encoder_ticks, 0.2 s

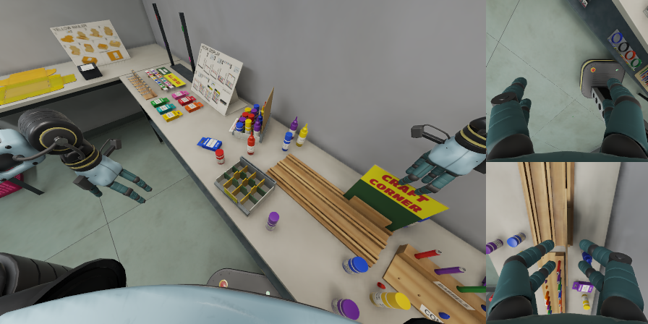R joints 114 82 -104 107 -84 98 -113, 417 -400 238, 0 0 -100, 75 -66 0, 35, tips 19 -26 131, 19 26 131, -19 26 131, -19 -26 131. L joints 87 107 -85 135 -88 91 -62, 299 387 181, 0 0 -100, 0 -100 0, 112, tips 19 66 131, 19 -66 131, -19 -66 131, -19 66 131. Torso joints 663. Base. Camera 127 11 597, 62 9 -78, 15 -99 0
3346,2979,863,3267,1095,3168,760,35,19,-26,131,19,26,131,-19,26,131,-19,-26,131,3039,3268,1077,3588,1047,3081,1345,112,19,66,131,19,-66,131,-19,-66,131,-19,66,131,663,0,0,2048

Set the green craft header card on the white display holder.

3342,2980,860,3271,1092,3160,762,29,19,-21,131,19,21,131,-19,21,131,-19,-20,131,3039,3268,1077,3588,1047,3081,1345,112,19,66,131,19,-66,131,-19,-66,131,-19,66,131,663,0,0,2048
